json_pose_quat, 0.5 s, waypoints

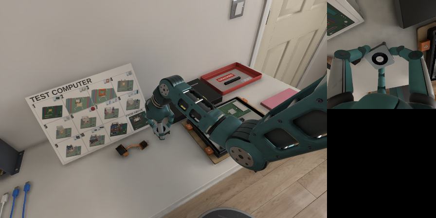R 265 416 48, 0 0 -100, -7 -100 0, 55, tips 0 -38 152, 25 15 150, -35 20 152. Base. Camera -113 183 559, 65 36 -67, 37 -92 -13
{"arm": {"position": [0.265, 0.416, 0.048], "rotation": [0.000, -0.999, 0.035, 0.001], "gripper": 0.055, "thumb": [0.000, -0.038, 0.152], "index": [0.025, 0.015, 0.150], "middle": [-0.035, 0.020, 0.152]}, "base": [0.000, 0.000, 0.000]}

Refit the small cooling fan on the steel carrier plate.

{"arm": {"position": [0.281, 0.397, 0.080], "rotation": [0.001, -0.999, 0.047, 0.001], "gripper": 0.040, "thumb": [0.000, -0.012, 0.142], "index": [0.004, 0.004, 0.140], "middle": [-0.003, -0.003, 0.135]}}
